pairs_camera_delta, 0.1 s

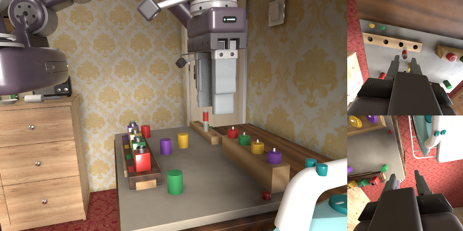R 60 -20 364, 4 97 22, 25 20 -95, 50. L 108 -47 828, 5 98 22, 24 20 -95, 32. Base. Camera 291, -4 -97 -22

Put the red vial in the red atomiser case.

R: position x=+0 y=+0 z=+0 rotation rx=-0.1 ry=+0.0 rz=+0.0 | L: position x=+0 y=+3 z=+1 | base forward=+0 left=+0 turn_left=+0.0
